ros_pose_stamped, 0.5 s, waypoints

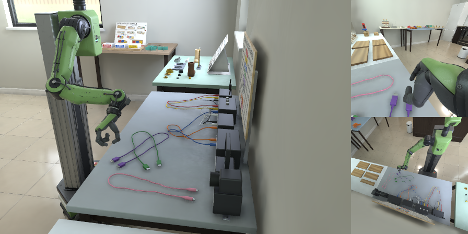R 357 -593 83, 33 -41 -85, -74 -67 3, 9, tips 17 30 106, 18 64 108, 6 43 74, -10 40 66. Base. Camera 725 -1568 663, -9 91 -41, 100 10 0
pose: {position: {x: 0.3571, y: -0.5930, z: 0.0825}, orientation: {x: 0.881, y: -0.386, z: 0.242, w: 0.126}}
gripper: {position: 0.0089}
thumb: {thumb_x: 0.0173, thumb_y: 0.0300, thumb_z: 0.1061}
index: {index_x: 0.0175, index_y: 0.0643, index_z: 0.1080}
middle: {middle_x: 0.0061, middle_y: 0.0435, middle_z: 0.0737}
ring: {ring_x: -0.0099, ring_y: 0.0402, ring_z: 0.0657}
base: {forward: 0.0000, left: 0.0000, turn_left: 0.000}

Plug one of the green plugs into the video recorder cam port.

pose: {position: {x: 0.3587, y: -0.5926, z: 0.0828}, orientation: {x: 0.883, y: -0.383, z: 0.242, w: 0.125}}
gripper: {position: 0.0094}
thumb: {thumb_x: 0.0172, thumb_y: 0.0297, thumb_z: 0.1059}
index: {index_x: 0.0173, index_y: 0.0647, index_z: 0.1078}
middle: {middle_x: 0.0057, middle_y: 0.0432, middle_z: 0.0734}
ring: {ring_x: -0.0100, ring_y: 0.0408, ring_z: 0.0655}
base: {forward: 0.0775, left: 0.0010, turn_left: 0.026}
